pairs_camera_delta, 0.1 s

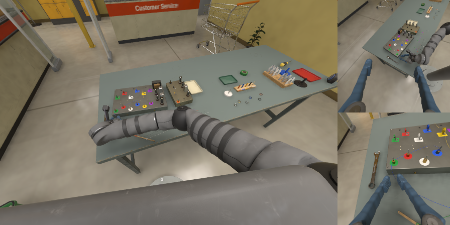R -329 42 698, -24 -17 95, 94 -27 19, 20. L -500 -98 243, 36 -3 93, 66 71 -23, 124. Camera 618, 0 -60 -80

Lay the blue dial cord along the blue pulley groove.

R: position x=-3 y=-2 z=+16 rotation rx=-0.2 ry=-1.5 rz=-1.4 | L: position x=+0 y=+0 z=+0
